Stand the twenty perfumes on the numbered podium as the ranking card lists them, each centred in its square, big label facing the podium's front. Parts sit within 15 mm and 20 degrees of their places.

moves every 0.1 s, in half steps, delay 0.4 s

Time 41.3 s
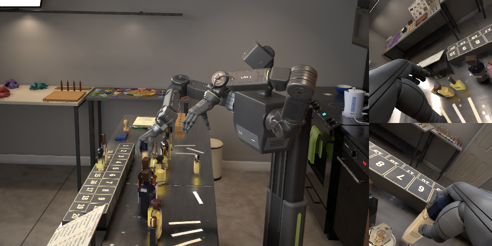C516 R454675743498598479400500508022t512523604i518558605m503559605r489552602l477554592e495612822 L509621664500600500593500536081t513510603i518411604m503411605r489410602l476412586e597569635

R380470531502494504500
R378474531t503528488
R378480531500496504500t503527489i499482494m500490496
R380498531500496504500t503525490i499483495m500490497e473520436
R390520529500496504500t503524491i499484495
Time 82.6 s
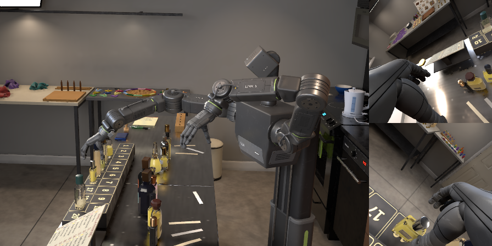C516 R399676734498600498400498499070t513498605i517581606m504581606r489582602l477581589e488619774 L508621623500600500593500537081t513510603i518411604m503411605r489410602l476412586e596569595

R636480461464512498500l500501500
R635480459464512498500l500501499
R635484459464512498500
R634486459466512500500
R616490464472508500500
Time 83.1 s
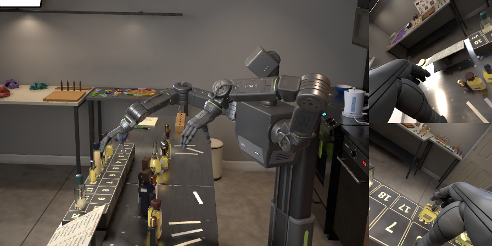C516 R424667726494597477400496508080t513491604i517588605m503588605r489589602l477586587e498616793 L508621623500600500593500537081t513510603i518411604m503411605r489410602l476412586e596569595

R592492472482506499500
R557496482490502499500
hold
hold
hold
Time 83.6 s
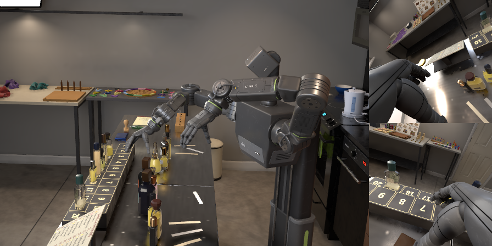C516 R451663717490588454402498518080t512491604i517588605m503588605r489589602l477587586e508619803 L508621623500600500593500537081t513510603i518411604m503411605r489410602l476412586e596569595

hold
hold
hold
R504526498
R504556498e491504491
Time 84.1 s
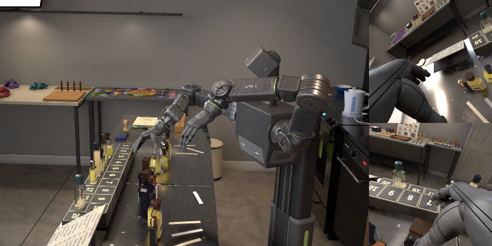C516 R458663715490586451402500519080t512491604i517588605m503588605r489589602l477587586e509620804 L508621623500600500593500537081t513510603i518411604m503411605r489410602l476412586e596569595

R502586498e485514487
R502598498
R504598500
R504588500
R504570502
R504556500t500502501i500495501m500497501r500497500l500499501
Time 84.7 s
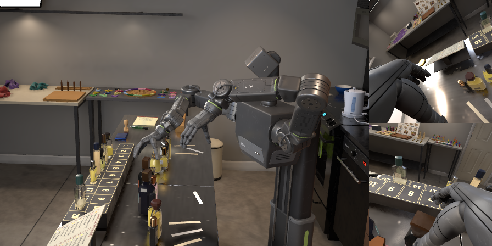C516 R458670714490586451402500519080t512491604i517588605m503588605r489589602l477587586e508621803 L508621623500600500593500537081t513510603i518411604m503411605r489410602l476412586e596569595

R504540500t500508501i500489501m500491500r500492500l500495503
R504526500t500512501i500486501m500488500r500488500l500492504
R502514500i500489500m500489500r500488500
Rt500496500i500502500m500488500r500488500l500493503
Rt498505501i500494500m500497500r500497500
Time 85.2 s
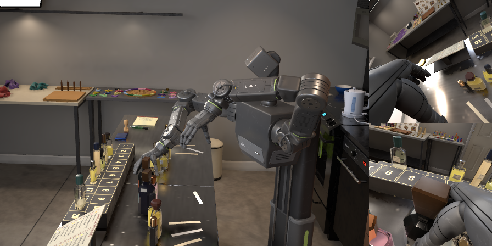C516 R458688714490586451402500519080t512491604i517586605m503588605r489588602l477587586e505627801 L508621623500600500593500537081t513510603i518411604m503411605r489410602l476412586e596569595

Rt499531500i499483500m500493499
Rt502558491i499471496m500489498
Rt503560486i499469495m500484497
Rt505554485i499464493m500479496r500499500l500499500
Ri500462492m501477496r500498500l500497500
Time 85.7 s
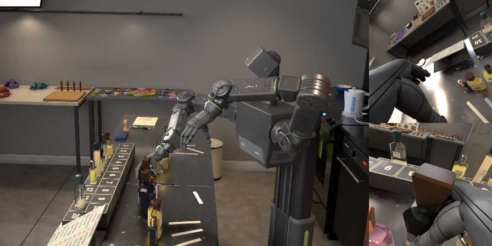C516 R458692714490586450402500519068t514495605i518577606m503575605r489571602l476576591e504628800 L508621623500600500593500537081t513510603i518411604m503411605r489410602l476412586e596569595

hold
hold
hold
R502496500
R504484500
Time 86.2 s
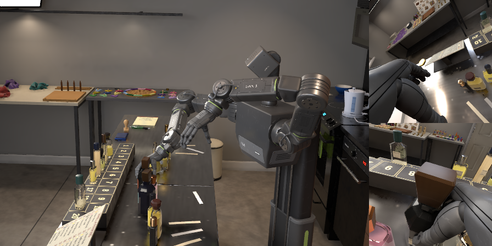C516 R458692714490586451402500519058t512506606i518577605m503577605r489573602l477573592e504628800 L508621623500600500593500537081t513510603i518411604m503411605r489410602l476412586e596569595

R504470500
R502446500
R502432500t507552485m499477496r500491499
R504442502
R504464502
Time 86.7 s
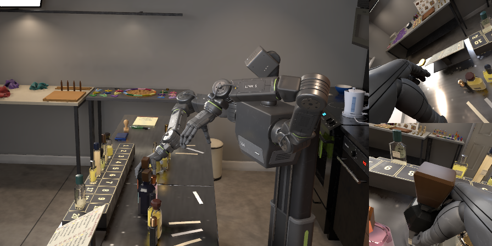C516 R458692714491586451402500519058t512506606i519576606m504577605r489572602l476572592e504628800 L508621623500600500593500537081t513510603i518411604m503411605r489410602l476412586e596569595

Rr501502500e498490498
hold
hold
Rm500478496r501493500
R504496500i498463492m500479496r500492499
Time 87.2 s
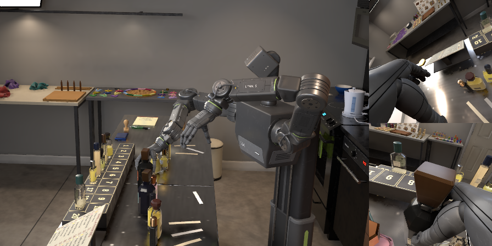C516 R458682714490586451402500519058t514506606i519576606m504577605r489569602l476572592e506625802 L508621623500600500593500537081t513510603i518411604m503411605r489410602l476412586e596569595

Ri498462492m500478496r500495500
Rr500501500
R502498500r500503500
Rr501500500
Rt503552485r501494500
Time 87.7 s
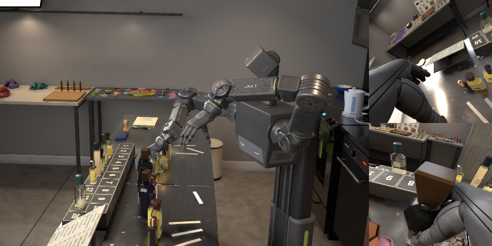C516 R458682714490586451402500519058t514506606i518576605m503577605r490569602l476572592e506625802 L507621623500600500593500537081t513510603i518411604m503411605r489410602l476412586e596569595

R504496500m501479496r500491499
Rr500497500
Rr500502500
R490490501
R466480502t502552485r500496500
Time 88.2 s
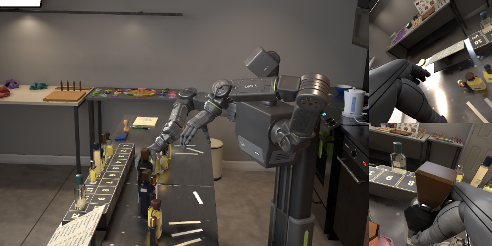C516 R458682714490586451402500519058t515506606i517576605m503577605r490570602l476572592e506625802 L507621623500600500593500537081t513510603i518411604m503411605r489410602l476412586e596569595

R434468508500498500500r501491499
R409456522500496500500r501494499
R409454546500494502500r501500500e511480509
R431456579500492502500r500501500e534486530
R459464609500492502500r500498500e558496550
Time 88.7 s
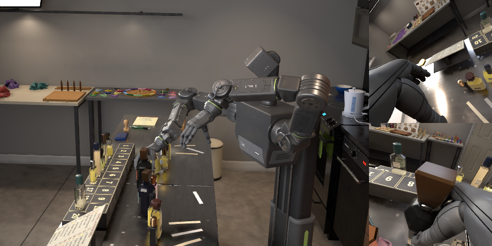C516 R456681714491586451402500519058t514506606i517576605m503577605r489570602l476572592e506624802 L508621623500600500593500537081t513510603i518411604m503411605r489410602l476412586e596569595

R485470627500492502500r500493499
R499476632500494504500
R505478632500494504500r500498500
R501480630500492502500r501500500
R493480629500492500500
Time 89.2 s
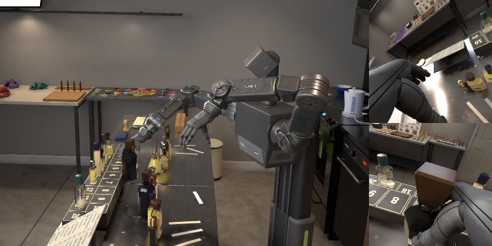C516 R439674726493587451401500514058t513506606i517576605m503577605r489571602l476572592e510622805 L507621623500600500593500537081t513510603i518411604m503411605r489410602l476412586e596569595

R483482627500492502500r501496500
R470480624500492502500r500494500
R458480623500492502500
R450478620502492502500r500498500
R446480618502492502500r501500500
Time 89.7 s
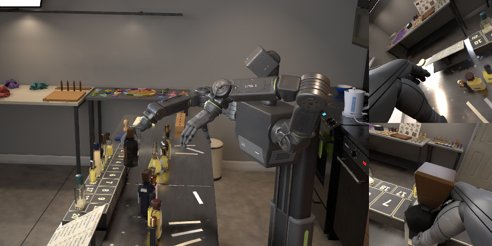C516 R438670755495586450400499509058t513506606i517576605m503577605r489570602l476572592e527625816 L508621623500600500593500537081t513510603i518411604m503411605r489410602l476412586e596569595

R444484616502494502500
R451500602500494502500r501495500
R463522577r500493500
R479540548r500495500
R492548525r500499500
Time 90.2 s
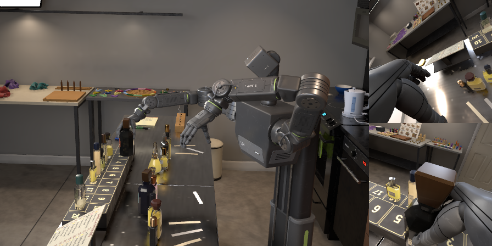C516 R429667781498586450400499503058t513506606i517576605m503577605r489570602l476572592e527625816 L507621623500600500593500537081t513510603i518411604m503411605r489410602l476412586e596569595

R501542508
R504532500
R504522498t501528497i500480499m500489499
R504510498t500499500i500499500m500499500r500499500
Ri500501500m500501500r500501500l500501500
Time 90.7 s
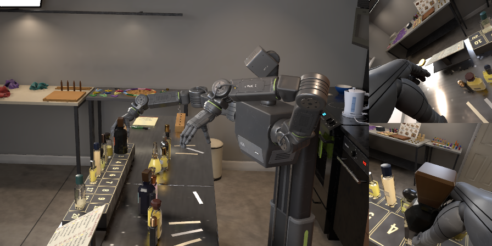C516 R421672798498586449400498500058t513506606i517576605m503577605r489570602l476572592e518624812 L507621623500600500593500537081t513510603i518411604m503411605r489410602l476412586e596569595

Rt499499500i500501500m500501500r500502500l500502500
R504504500t499499500i500501500m500502500r500503500l500503500
Rt499499500i500502500m500502500r500503500l501501500
Rt499493499i500507500m500510500r500510500l500508497
Rt500489497i500508499m500508500r500512500l500510495
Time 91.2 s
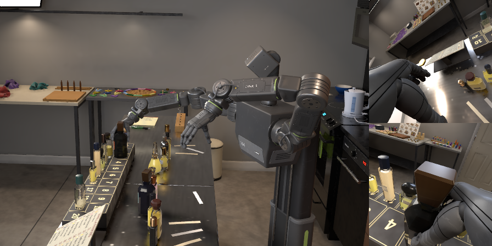C516 R421677798498586449400498500062t513503606i517578605m503578605r489571602l476572592e517625811 L508621623500600500593500537081t513510603i518411604m503411605r489410602l476412586e596569595

Rt500489497i500505499r501513500l500510495
Rt500494499
R504494498t500499500
hold
hold
